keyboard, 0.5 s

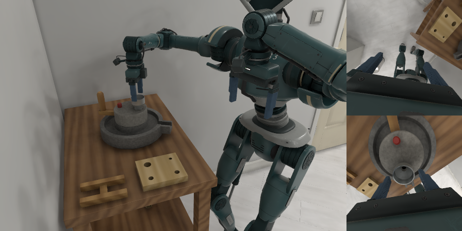R -164 473 1033, -1 100 -1, 19 1 98, 75. L 195 334 642, 0 100 0, -58 0 82, 110. Base. Camera 666, -1 49 87, 100 3 0

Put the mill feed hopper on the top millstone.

R> d43 r61 w67
